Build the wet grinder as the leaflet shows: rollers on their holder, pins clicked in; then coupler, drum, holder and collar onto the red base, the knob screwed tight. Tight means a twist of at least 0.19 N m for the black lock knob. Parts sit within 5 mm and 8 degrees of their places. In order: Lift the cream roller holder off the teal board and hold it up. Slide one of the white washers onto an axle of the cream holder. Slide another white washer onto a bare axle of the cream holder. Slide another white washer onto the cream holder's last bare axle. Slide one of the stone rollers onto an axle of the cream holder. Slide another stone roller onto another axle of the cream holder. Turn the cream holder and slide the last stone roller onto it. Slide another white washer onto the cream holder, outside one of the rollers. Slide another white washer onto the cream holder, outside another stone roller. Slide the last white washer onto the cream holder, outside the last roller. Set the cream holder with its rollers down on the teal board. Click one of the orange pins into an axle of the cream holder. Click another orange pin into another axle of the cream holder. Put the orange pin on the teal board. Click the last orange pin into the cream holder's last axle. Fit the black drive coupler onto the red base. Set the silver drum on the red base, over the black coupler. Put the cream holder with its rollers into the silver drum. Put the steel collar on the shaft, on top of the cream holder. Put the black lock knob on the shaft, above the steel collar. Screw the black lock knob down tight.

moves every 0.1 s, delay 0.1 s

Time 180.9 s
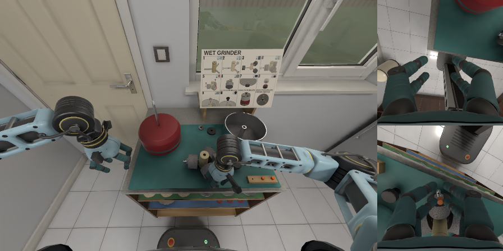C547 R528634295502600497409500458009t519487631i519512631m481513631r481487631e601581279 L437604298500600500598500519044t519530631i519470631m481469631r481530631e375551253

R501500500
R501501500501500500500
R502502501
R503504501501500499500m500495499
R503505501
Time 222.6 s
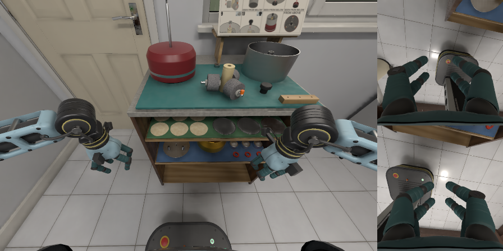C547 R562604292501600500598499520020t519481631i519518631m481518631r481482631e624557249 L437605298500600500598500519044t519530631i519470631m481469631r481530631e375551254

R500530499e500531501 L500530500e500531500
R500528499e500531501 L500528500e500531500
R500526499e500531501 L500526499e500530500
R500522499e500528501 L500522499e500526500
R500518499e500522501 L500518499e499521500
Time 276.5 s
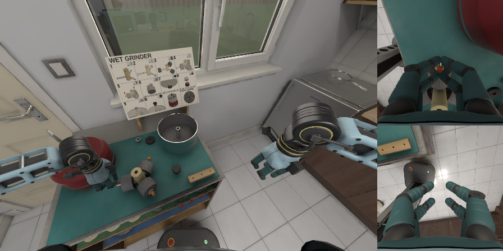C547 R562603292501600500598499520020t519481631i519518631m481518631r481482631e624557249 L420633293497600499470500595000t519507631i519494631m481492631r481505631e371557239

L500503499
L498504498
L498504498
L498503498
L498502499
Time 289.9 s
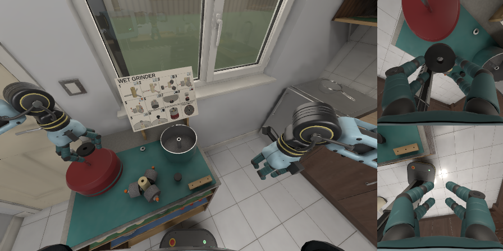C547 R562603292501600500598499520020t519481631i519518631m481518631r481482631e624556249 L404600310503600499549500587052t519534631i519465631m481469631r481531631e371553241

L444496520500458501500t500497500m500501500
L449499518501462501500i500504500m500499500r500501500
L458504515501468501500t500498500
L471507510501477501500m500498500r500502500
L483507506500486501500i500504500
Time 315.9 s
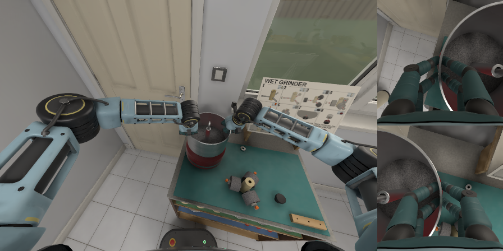C547 R549624356497591542600500506000t519493630i519506631m481507630r481495630e605574277 L497624352497591542600500506000t519507630i519494631m481494631r481507630e431552298

hold
R500499499t500512494i500480489m500478487r500522486 L499500498t500487494i500522487m500521488r500477486
R500498499t500501500i500501500m500499500r500499500 L499499499t500501500i500501500m500501500r500501500
Rt500498500i500502500m500502500r500498500 Lt500502500i500498500m500498500r500502500
Rt500496500i500504500m500504500r500496500 L500499499t500504500i500496500m500496500r500504500
Rt500489500i500512500m500511500r500488500 Lt500510499i500488499m500489499r500510499
Rt500486500i500514500m500513500r500485500 Lt500514500i500484499m500485499r500513500
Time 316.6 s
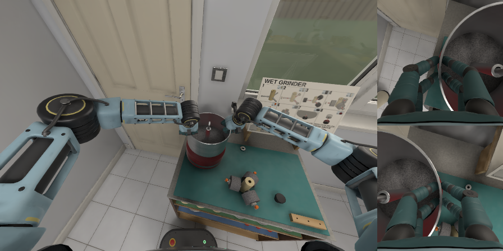C547 R550623356497591542600500506002t519490630i519509631m481510631r481491631e605574278 L497624353497591542600500506002t518510631i519492631m481492631r481510631e431553299

Rt500490501i500511500m500510501r500489500 Lt500510500i500489500m500488500r500510500
Rt500496501 Lm500494500
R499498498m500501500r500499500 L498497498
R499496498t500501500 L498493498t500499500
R499488498 L499483499
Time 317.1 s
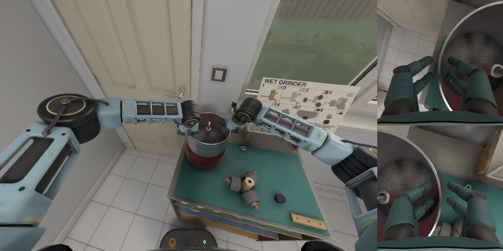C547 R550623356497591542600500506027t519478631i519521631m481521631r481479631e605574278 L497624352497591542600500506027t518522631i519479631m481479631r481521631e431553299

R499478498 L499472498
R499463497 L496457497500499499500
R500451495499499499500t500494500i500506500m500507500r500494500 L492445493499497499500
R502439490498498499500t500492500i500508500m500508500r500492500 L486435487498494498500
R504433484497496498500i500507500 L480429482496492497500
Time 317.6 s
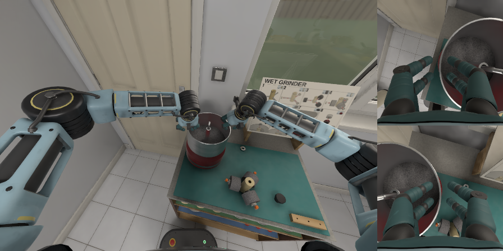C547 R550611355498591542600500506031t519477631i519523631m481523631r481477631e605569279 L496609351498591542600499508026t518521631i519479631m481479631r481521631e427545297

R506428477495495497500 L475426477495490496500e475466487
R508425472494494497500m500502500 L472424474494488495500
R509424469493493497500 L470423472494487495500
R510427467492493497500 L468424471493486495500
R512440462491491496500e505467496 L465433467492485495500e486482489
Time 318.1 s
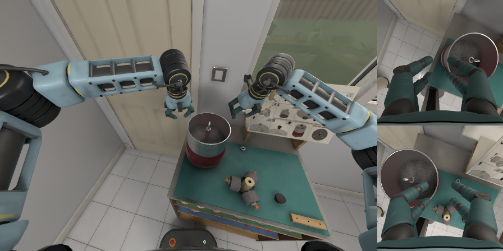C547 R553586347498593537599498513041t519471631i519529631m481529631r481471631e607561279 L488583344498593537598494521026t518521631i519479631m481479631r481521631e418534293

R514457456490490496500e512467486 L460445463491482495500e471482479
R518483447488488495500e519478476 L453466456490479494500e462489475
R521506440486486495500e523493468 L446483451489475493500e454496470
R521528440486486496500e525505464 L442501447488474493500e449508467
R519544445486487497500e524511461 L442514447487474494500
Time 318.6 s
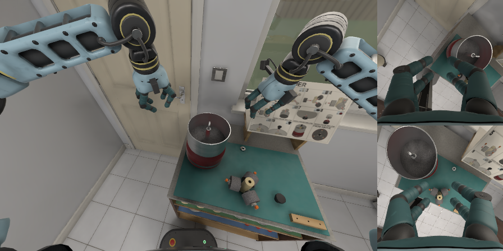C547 R560572327499597523595494530042t519471631i519529631m481529631r481471631e615551269 L469563327499597524587489549026t518521631i519479631m481479631r481521631e400528281

R515558456488490498500 L448531453488476495500
R512568465490492498500 L455547460489479497500
R510574471492493499500 L463561466491482498500
R509577474493494499500 L468571470492484499500
R509578474494494499500 L472576472493486499500
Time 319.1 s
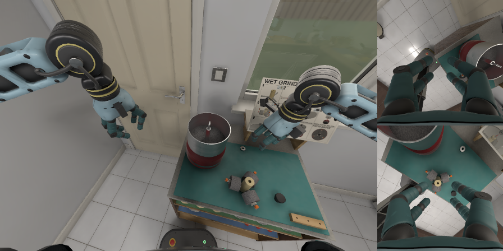C547 R566597312500600509590496543042t519471631i519529631m481529631r481471631e622557255 L451579310500599511568492573026t518521631i519479631m481479631r481521631e383540268

R508578475495494499500 L473577473493487499500
R508577476495495499500 L474575474494488499500
R507575478496495500500 L476570475494488499500
R506569483497496500500 L480557479496491499500
R504562488 L485542484497493500500
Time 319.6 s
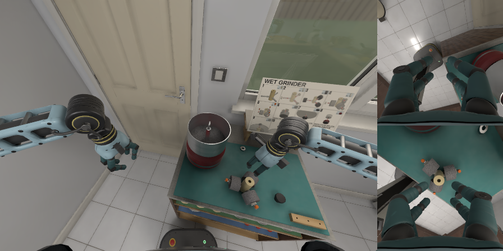C547 R569626303500600502587499549042t519471631i519529631m481529631r481471631e624561250 L441606301500600503555497584026t518521631i519479631m481479631r481521631e376551258

R503548492 L491525490
R502534496
R501519498
hold
R499503498500500500500
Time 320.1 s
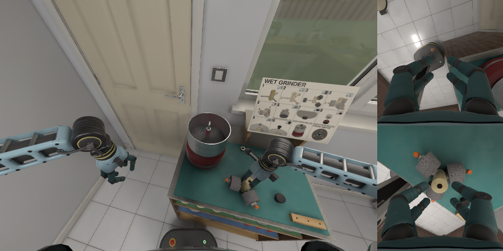C547 R570645301500600500586500551042t519471631i519529631m481529631r481471631e623565251 L437618297500600500549500587026t518521631i519479631m481479631r481521631e374554254

hold
hold
hold
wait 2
R500500500 L500501500e501497501
Le501497502
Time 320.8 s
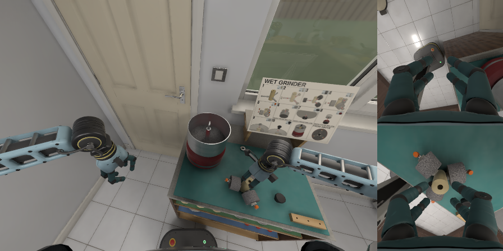C547 R570646300500600500586500551042t519471631i519529631m481529631r481471631e623566251 L437618297500600500549500587026t518521631i519479631m481479631r481521631e374554254

R500500500
hold
hold
hold
R500505499
R500511499
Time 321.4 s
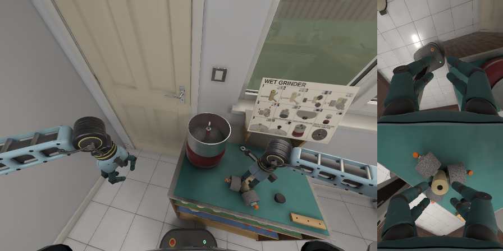C547 R570646301500600500586500551042t519471631i519529631m481529631r481471631e623566251 L437618297500600500549500587026t518521631i519479631m481479631r481521631e375554254

R500518499
R500523499
R500525499
R500524499
R500518498
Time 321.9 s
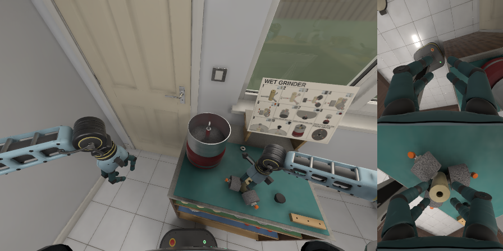C547 R570655301500600500586500551042t519471631i519529631m481529631r481471631e621569253 L437618297500600500549500587026t518521631i519479631m481479631r481521631e375554254

R499513498
hold
R500503499
hold
Rt500505500i500495500m500495500r500505500
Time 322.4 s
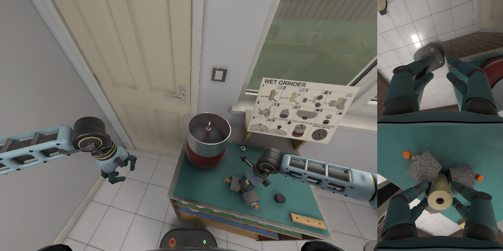C547 R570658301500600500586500551042t519471631i519529631m481529631r481471631e621571254 L437618297500600500549500587026t518521631i519479631m481479631r481521631e375554254

hold
Rt500505500i500495500r500505500
Rt500505500i500495500m500495500r500505500
Rt500505500i500495500m500495500r500505500
Rt500505500i500495500r500505500
Rt500505500i500495500m500495500r500505500
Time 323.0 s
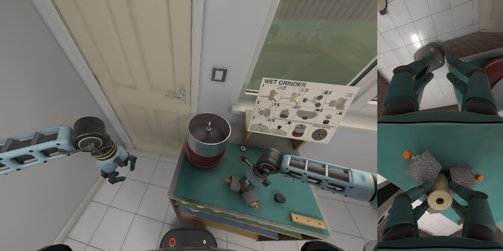C547 R570658300500600500586500551027t519479631i519522631m481521631r481478631e621571254 L437618297500600500549500587026t518521631i519479631m481479631r481521631e375554254

Rt500499500i500499500m500495500r500501500
Rt500506498i500490497m500491497r500509497
Rt500517493i500474488m500475489r500525489
Rt500522490i500468484m500470484r500532484
Ri500470485m500472485r500530485
Rt499522490i500468483m500469483r500532483
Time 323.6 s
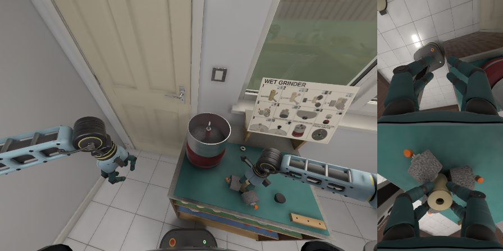C547 R570659300500600500586500551019t519482630i519518630m481517630r481483630e621571254 L437618297500600500549500587026t518521631i519479631m481479631r481521631e375554254

Rt499524489i500465479m500466480r500534480
Rt499526486i500461475m500463476r500537476
hold
Rt499526487
Rt499525487m500463476
hold
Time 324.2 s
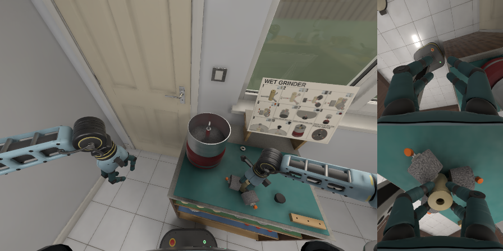C547 R570659300501600500586500551018t520483629i519517630m481517630r481484630e621571254 L437618297500600500549500587026t518521631i519479631m481479631r481521631e374554254

R500495499
R500489499
R498476501500502500500
R496460503500504501500
R493445506501507500500
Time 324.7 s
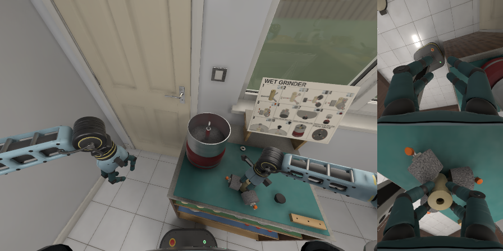C547 R569656300500600500587500550018t520483629i519517630m481516630r481484630e621570253 L437618297500600500549500587026t518521631i519479631m481479631r481521631e374554253

R490435509500510500500
R488423512500512500500
R487420514500514500500
R486422514500514500500
R486426514500515500500e495489519
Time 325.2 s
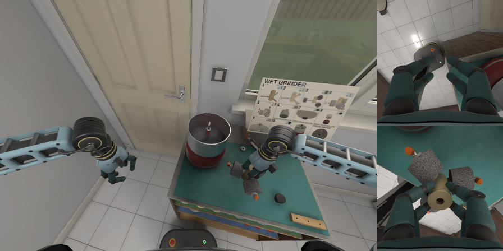C547 R565627306500600500594500535018t520483629i519517630m481516630r481484630e622564254 L437618297500600500549500587026t518521631i519479631m481479631r481521631e374554253

R486427514500515500500e493488523
R486427514500515500500e491487526
R486427514500515500500
R486426514500514500500
R485427514500515500500
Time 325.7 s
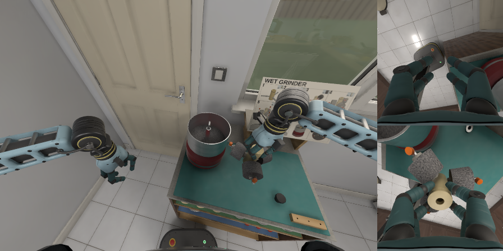C547 R560600312500600500599500514018t520483629i519517630m481516630r481484630e618559263 L437617297500600500549500587026t518521631i519479631m481479631r481521631e374553253

R484428515500516500500e481480533 Le500500501
R481431518500520500500e477469534
R477434523500524499500e475460532
R473439528500529499500e470452530
R470443532501533499500e465449527
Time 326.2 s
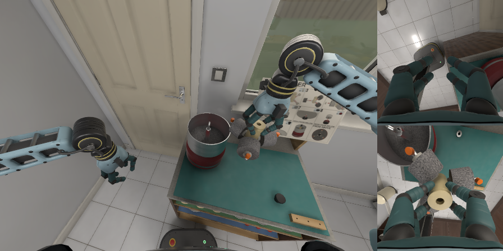C547 R553575320500600499599500486018t520483629i519517630m481516630r481484630e609547276 L437618297500600500549500587026t518521631i519479631m481479631r481521631e374554253

R468445534501535500500t498525488i501462475m501463476r501536477e461446522
R467447535501536500500i501462475m501463476r501536477e457445517
R468454534501536500500i501462475m501463476r501536477e454451515
R469466534502536499500i501462475m501464476r501536477e454465515
R470487533502535499500i501462475m501464476r501536477e457481517
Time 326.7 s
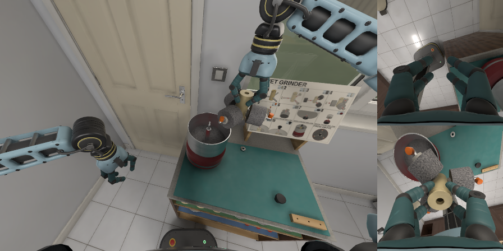C547 R541558335500600498580499440018t520483630i519517630m481516630r481484630e592528284 L437618297500600500549500587026t518521631i519479631m481479631r481521631e374554253

R471511532501533500500i501462475m501464476r502536477e463496518
R472531531501532500500i502462475m502464476r502536477e469508518
R473544530501531500500i502462475m502464476r502536477e471515519
R475549528501529500500i502462475m502464476r502536477e472518518
R478550524501526500500e474520517
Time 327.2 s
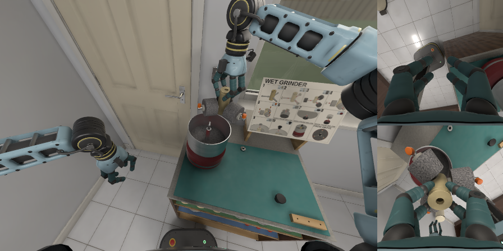C547 R529570348500600498546499411018t520483630i519517630m481516630r481484630e579529292 L437618297500600500549500587026t518521631i519479631m481479631r481521631e375554252

R482543518501521500500e479519513
R488533511501515500500e485516510
R493521505e490511506
Re495505502
hold
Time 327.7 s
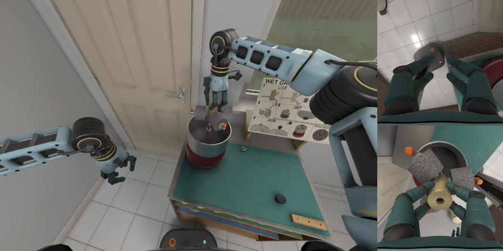C547 R524585354500600499527499404018t520483630i519517630m481516630r481484630e574535295 L437618296500600500549500587026t518521631i519479631m481479631r481521631e375554252

hold
hold
hold
hold
hold
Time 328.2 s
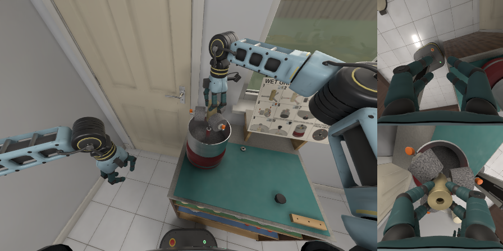C547 R524585354500600499527499404018t520483630i519517630m481516630r481484630e574535295 L437618297500600500549500587026t518521631i519479631m481479631r481521631e375554252

R501494496
hold
hold
hold
R501494497
hold
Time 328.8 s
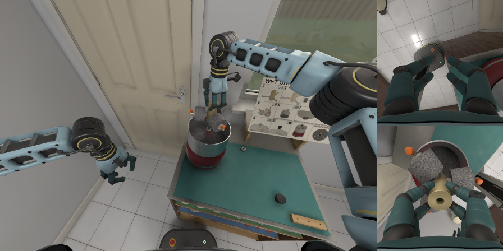C547 R524585354500600499527499404018t520483630i519517630m481516630r481484630e574535295 L437618297500600500549500587026t518521631i519479631m481479631r481521631e375554252

hold
R500496497
R500498497
R500502496
R500506496
R500511496501501500500
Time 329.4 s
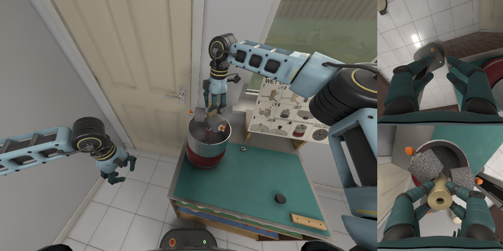C547 R524587354500600499527499404018t520483630i519517630m481516630r481484630e575536295 L437618297500600500549500587026t518521631i519479631m481479631r481521631e375554252

R500514497
R500517497
R500519497
R501517497
R501513497
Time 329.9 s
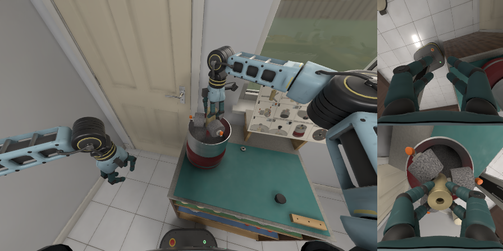C547 R524596354500600500527500404018t520483630i519517630m481516630r481484630e576540296 L437618297500600500549500587026t518521631i519479631m481479631r481521631e375554252

R501506497
hold
hold
hold
hold
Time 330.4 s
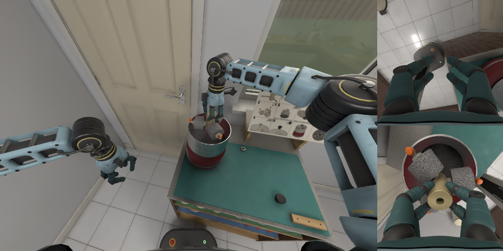C547 R524599353500600500527500404018t520483630i519517630m481516630r481484630e576541296 L437618296500600500549500587026t518521631i519479631m481479631r481521631e375554252

hold
R500495498
R500498498500499500500
R501500498
R501501498
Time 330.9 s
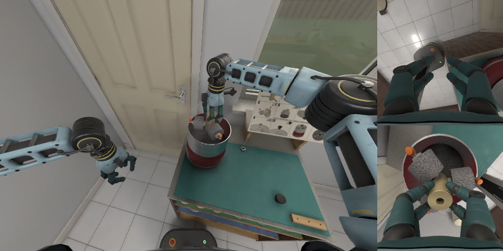C547 R524600354500600499527500404018t520483630i519517630m481516630r481484630e576541296 L437618297500600500549500587026t518521631i519479631m481479631r481521631e375554252

R501501497
R500502497
R500502497
R500502497
R501500498
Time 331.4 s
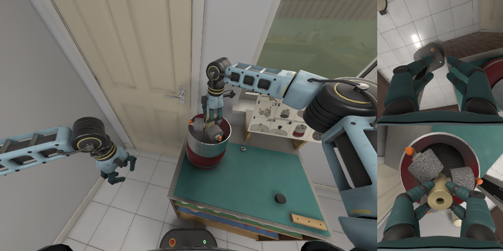C547 R524603354500600499528499404018t520483630i519517630m481516630r481484630e576542297 L437618296500600500549500587026t518521631i519479631m481479631r481521631e375554252

hold
hold
hold
R500494497
hold
hold
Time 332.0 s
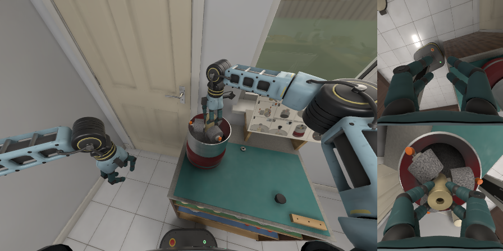C547 R524604354500600499527499404018t520483630i519517630m481516630r481484630e576543297 L437618296500600500549500587026t518521631i519479631m481479631r481521631e375554252

hold
R501500497
R501508497
R501518497
R501526498
R500528498
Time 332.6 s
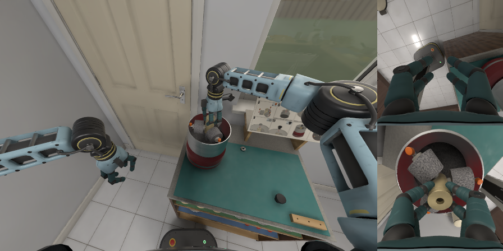C547 R524609354500600499528499404018t520483630i519517630m481516630r481484630e576546297 L437618297500600500549500587026t518521631i519479631m481479631r481521631e375554252

R500526497
R500520497
R500515497
R501509498
R501505498
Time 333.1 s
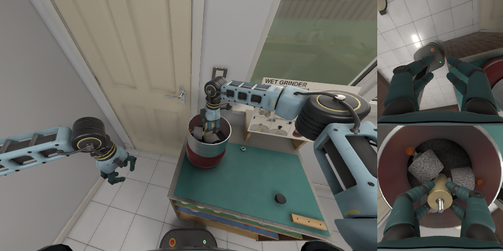C547 R524620354500600499527499404018t520483630i519517630m481516630r481484630e575550298 L437618297500600500549500587026t518521631i519479631m481479631r481521631e375554252

hold
R501500498
hold
hold
hold
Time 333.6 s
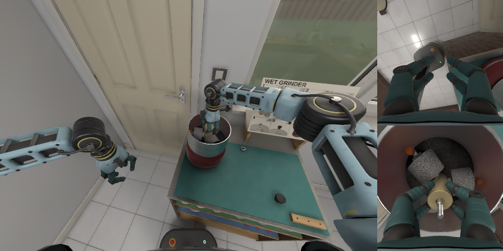C547 R524621354500600500527500404018t520483630i519517630m481516630r481484630e575551299 L437618297500600500549500587026t518521631i519479631m481479631r481521631e375554253

hold
R501501498t499513495i500479491m500480491r500521491
R501500498t500501500i500501500m500501500r500501500
Rt500498500i500502500m500502500r500498500
R501499498t500496500i500504500m500504500r500496500
Rt499490500i500510500m500510500r500490500
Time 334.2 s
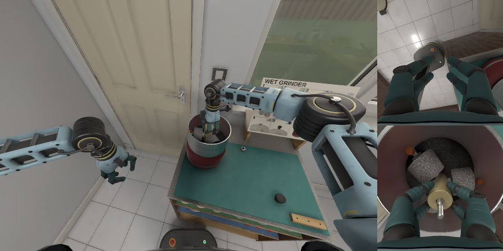C547 R524621354500600500527500404022t520481630i519520631m481519630r481481630e575551299 L437618297500600500549499587026t518521631i519479631m481479631r481521631e375554253

Rt499488500i500512500m500512500r500488500
R501498499r500488500
R501494499t499496500i500504500m500505500r500494500
R501483499t499500501m500501501r500499501
R501471498m500500501
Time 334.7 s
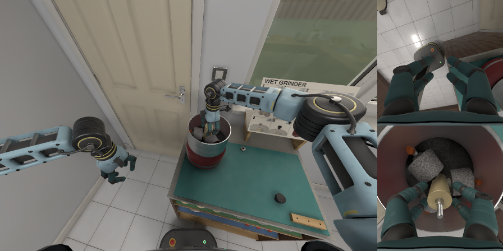C547 R524620354500600500528500404045t519469630i519531631m481530630r481469631e575550299 L437618297500600500549500587026t518521631i519479631m481479631r481521631e375554253

R502458498500501500500
R504449497501504500500e504474495
R512452496502511501500
R520461494504519501500t500501500m500499500r500502500
R530474492505528501500t500504499i500494499m500493498r500507498
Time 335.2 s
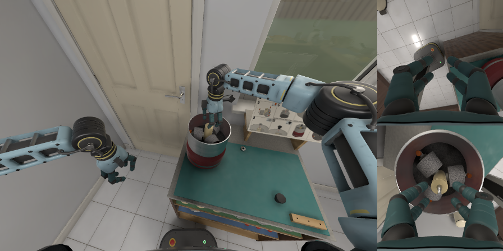C547 R526604354499600502521502402044t518470631i519530631m481530631r481470631e580541296 L437618297500600500549500587026t518521631i519479631m481479631r481521631e375554253

R538484491507536501500t500501500i500500501m500499500r500501500
R542493489508540502500i500499501
R544498489508542503500i500501501
R544504488508542504500
R544508488508543505500
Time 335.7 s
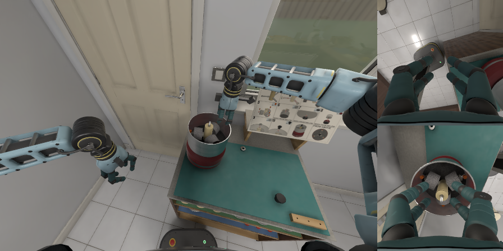C547 R541599351500599513471512405041t518472631i519529631m481528631r481472631e595538287 L437618297500600500549499587026t518521631i519479631m481479631r481521631e375554253

R544512488508543506500
R543515489509543507500
R543517489509542508500
R543519489509542508500e529509470
R543523489509542509500
